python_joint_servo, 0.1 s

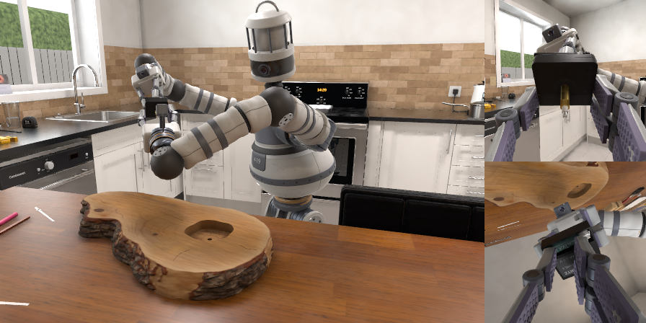R joints 123 24 98 81 -50 -47 1, 462 95 253, 17 89 -43, -86 35 38, 19. L joints 131 32 26 66 62 -100 64, 460 129 226, -17 -93 31, -98 18 -1, 55. Torso joints 426. Camera 701 1054 344, -45 -86 -25, -88 47 0
right.servo_j([2.139, 0.428, 1.705, 1.412, -0.881, -0.829, 0.009])
right.gripper.move(0.019)
left.servo_j([2.279, 0.555, 0.462, 1.158, 1.078, -1.741, 1.115])
left.gripper.move(0.055)
torso.move(0.426)

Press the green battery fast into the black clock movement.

right.servo_j([2.136, 0.418, 1.695, 1.418, -0.894, -0.809, 0.016])
left.servo_j([2.291, 0.552, 0.467, 1.182, 1.088, -1.723, 1.110])
left.gripper.move(0.046)
